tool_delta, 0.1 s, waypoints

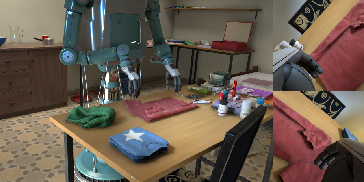R 1 380 1264, 0 100 0, 44 0 -90, 44, tips 15 18 124, 21 76 125, 4 76 125. L 213 377 1369, 0 100 0, -56 0 83, 44, tips 15 -18 124, 21 -76 125, 4 -77 125. Base. Camera 440, 1 28 96, 100 -4 0

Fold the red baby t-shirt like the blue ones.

R502481521500500506501t500500500i500500500m500500500 L503514520500501507502t500501500i500500500m500500500 B500500500
